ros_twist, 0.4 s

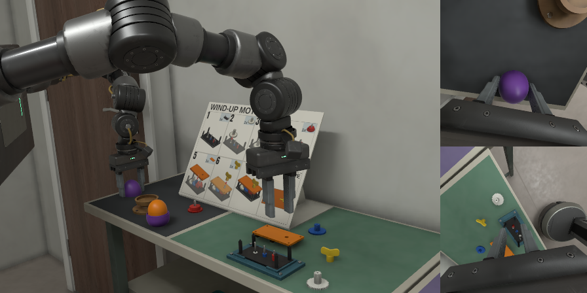R 651 -300 944, 0 0 -100, -97 -25 0, 30. L 367 316 813, 0 0 -100, -86 -50 0, 58. Camera 404 -1105 1271, 17 96 -23, 98 -18 -6

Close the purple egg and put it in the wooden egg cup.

right_twist: {linear: {x: 0.000, y: 0.000, z: 0.000}, angular: {x: 0.00, y: 0.00, z: 0.00}}
right_gripper: {position: 0.030}
left_twist: {linear: {x: -0.001, y: -0.001, z: 0.085}, angular: {x: 0.00, y: 0.00, z: 0.00}}
left_gripper: {position: 0.050}
